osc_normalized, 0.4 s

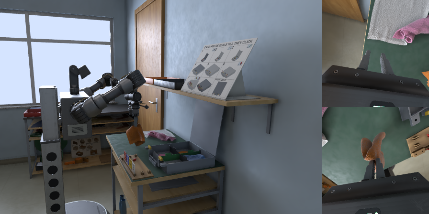R 455 -95 955, -1 -5 -100, -32 -95 5, 6. L 567 238 920, 24 -5 -97, -6 -100 4, 30. Base. Camera -53 -1699 1381, 40 90 -17, 91 -40 1

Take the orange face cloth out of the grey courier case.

[0.036, 0.111, -0.089, -0.061, 0.014, -0.055, 0.88, 0.000, 0.000, 0.000, 0.000, 0.000, 0.000, 0.46, 0.000, 0.000, 0.000]
